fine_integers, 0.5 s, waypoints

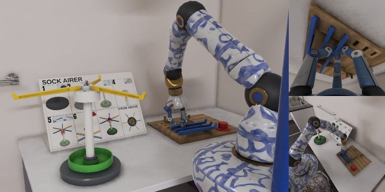R 522 -203 803, -5 -17 -98, 96 -29 1, 2, tips 0 -14 146, 6 4 144, -4 4 145. Base. Camera -266 741 1217, 72 -66 -22, -68 -73 -1
52172,-20347,80341,24298,17980,-2138,205,0,-1350,14596,597,439,14420,-432,439,14530,0,0,0

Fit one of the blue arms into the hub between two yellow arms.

52232,-20214,84267,23920,18401,-1755,2043,0,1017,13158,-1838,-1046,12350,1869,-1360,12430,25,17,-1
